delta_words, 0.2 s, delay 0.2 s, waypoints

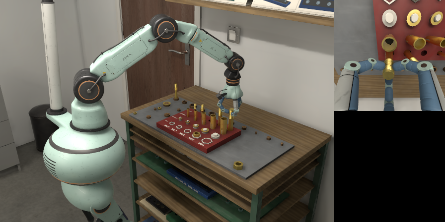R 277 738 1468, 1 100 0, -19 0 98, 19, tips 0 -19 133, 14 9 132, -16 8 133. Base. Camera 1681, -1 44 90, 100 3 0

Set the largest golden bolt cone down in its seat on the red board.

R right 0 tipaway 0 open 8t500495500i504503500m496502500 B500500500
